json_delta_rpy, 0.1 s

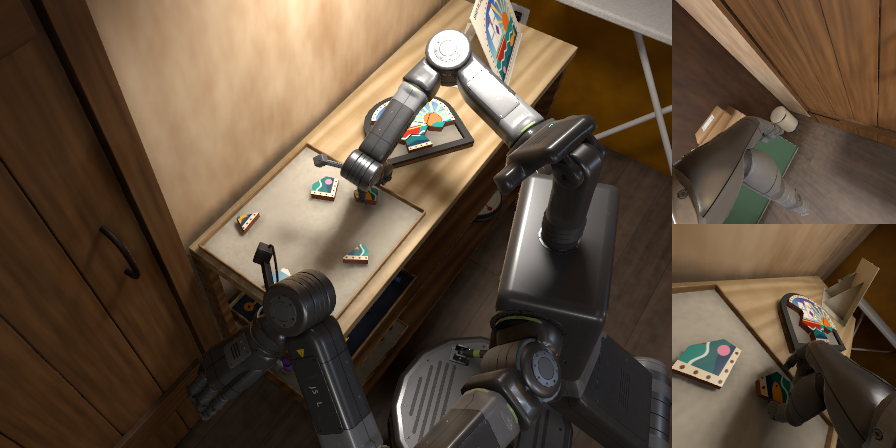R 441 -248 40, 0 0 -100, 0 -100 0, 33, tips 15 14 124, 15 80 126, 6 44 74, -10 40 66, -21 39 60. L 447 398 363, 0 -1 -100, -76 -65 1, 96, tips 15 12 123, 21 -106 124, 4 -106 125, -13 -107 122, -28 -104 102. Base. Camera 189 665 1240, 20 -54 -82, -95 -33 -1

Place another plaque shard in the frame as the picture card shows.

{"right": {"position": {"x": 0.4, "y": -0.3, "z": -4.0}, "grip": 0.30, "thumb": {"thumb_x": -0.2, "thumb_y": 1.2, "thumb_z": 0.0}, "index": {"index_x": 0.0, "index_y": -1.7, "index_z": 0.0}}}
